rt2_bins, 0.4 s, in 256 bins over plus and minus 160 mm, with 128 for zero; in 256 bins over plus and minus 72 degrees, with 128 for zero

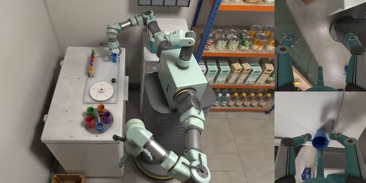R 335 -565 81, 0 0 -100, -59 -81 0, 56, tips 0 -36 146, 31 18 147, -31 18 146. L 359 360 290, 0 0 -100, 0 -100 0, 142, tips 0 82 147, 71 -41 147, -71 -41 147. Base. Camera 456 731 1275, -15 -59 -79, -98 21 3

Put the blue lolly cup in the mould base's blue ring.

0 128 128 124 128 128 128 180 128 132 128 124 126 128 132 126 128 128 128 128 128 128 128 0 128 128 128 128 128 128 128 128 128 128 128 128
